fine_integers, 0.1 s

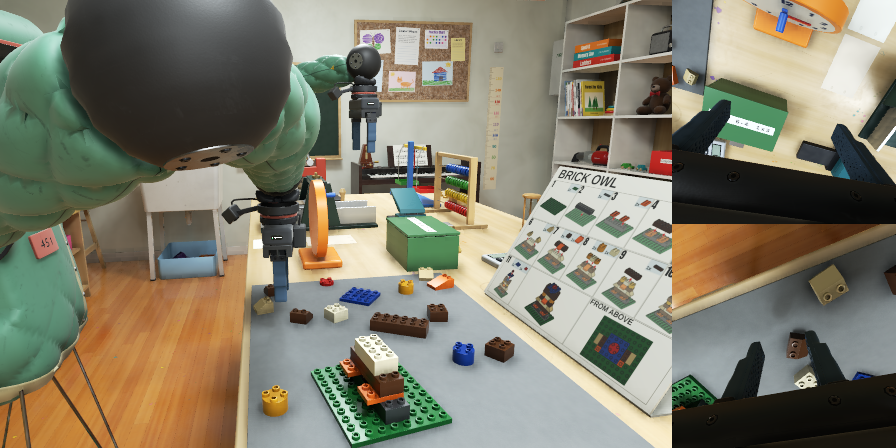R 545 -142 74, 0 -1 -100, 21 98 -1, 45. L 824 252 294, 0 0 -100, 0 100 0, 110. Camera 446 -894 358, 25 94 -22, 97 -26 -1
54486,-14241,7422,3310,31201,-96,4537,82402,25191,29406,3,-31396,-20,11000

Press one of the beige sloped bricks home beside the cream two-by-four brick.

52735,-8953,6293,-790,31419,13,4537,82387,25241,29410,7,-31393,-30,11000
